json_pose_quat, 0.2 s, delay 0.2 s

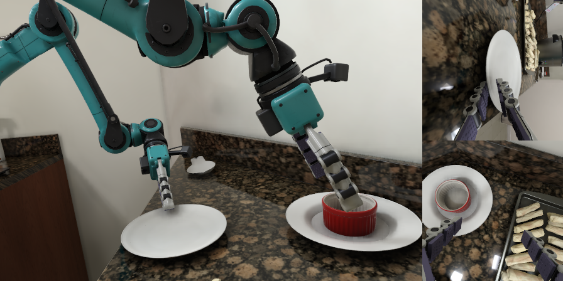R 744 -407 1052, 40 -13 -91, -32 -95 0, 110. L 537 -90 941, -2 -84 -54, -1 -54 84, 18. Camera 466 -754 1230, 27 94 -22, 95 -29 -10
{"right": {"position": [0.744, -0.407, 1.052], "rotation": [0.034, 0.963, -0.161, 0.213], "gripper": 0.110}, "left": {"position": [0.537, -0.090, 0.941], "rotation": [0.478, 0.878, -0.012, -0.007], "gripper": 0.018}}

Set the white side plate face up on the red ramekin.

{"right": {"position": [0.743, -0.408, 1.052], "rotation": [0.034, 0.963, -0.165, 0.212]}, "left": {"position": [0.537, -0.091, 0.940], "rotation": [0.479, 0.878, -0.012, -0.007]}}
